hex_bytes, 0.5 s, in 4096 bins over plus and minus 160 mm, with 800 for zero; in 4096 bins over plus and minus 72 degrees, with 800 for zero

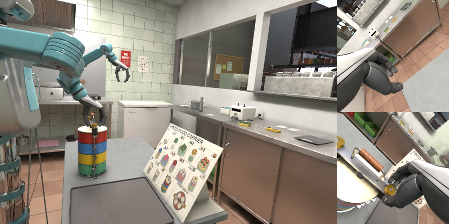R -335 224 905, 0 100 0, 87 0 50, 35, tips 15 22 124, 24 72 125, 6 72 125. L -314 22 1357, 0 100 0, -90 0 -44, 28, tips 15 -25 125, 21 -68 126, 4 -69 125. Base. Camera 1279, 1 16 99, 100 -6 0

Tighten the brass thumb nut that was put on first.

AD783652F8057FC724A34800800800800800800800800800800800800800800800B44800800800800800800800800800800800800
